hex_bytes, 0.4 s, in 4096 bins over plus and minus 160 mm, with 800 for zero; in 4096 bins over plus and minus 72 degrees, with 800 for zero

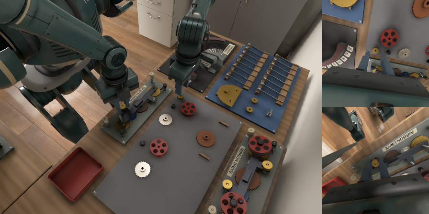R -111 512 370, 0 100 0, 82 0 58, 20. L 80 493 432, 0 100 1, -57 0 -82, 32. Base. Camera 550, 2 81 58, 100 -2 0

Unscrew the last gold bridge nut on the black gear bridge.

8038038058088012CAE02800800800800800800B58800800800
